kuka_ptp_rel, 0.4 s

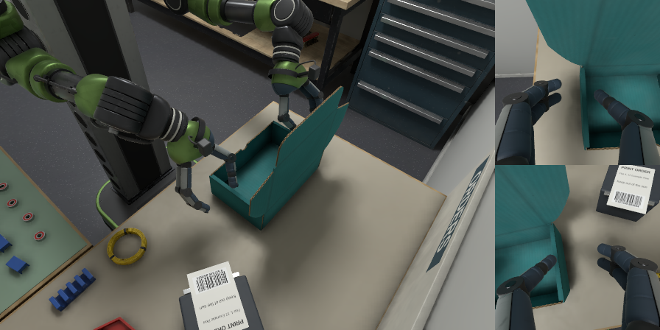R joints -6 -11 112 36 -63 85, 526 -130 926, 58 -6 -81, -12 -99 -1, 61, tips 0 -40 145, 12 38 147, -12 37 146. L joints 1 -5 108 43 -77 68, 552 151 931, 60 -3 -80, -11 -99 -5, 48, tips 0 34 145, 12 -32 147, -12 -32 146. Torso joints 709. Base. Camera 787 -359 1447, -39 48 -78, 76 65 2

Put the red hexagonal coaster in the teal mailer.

R: PTP_REL {A1 11.23, A2 2.35, A3 -0.55, A4 -2.11, A5 -3.24, A6 7.12}
R: GRIP(60.3)
L: PTP_REL {A1 3.34, A2 8.55, A3 -3.35, A4 -1.19, A5 -18.44, A6 -6.44}
L: GRIP(47.6)
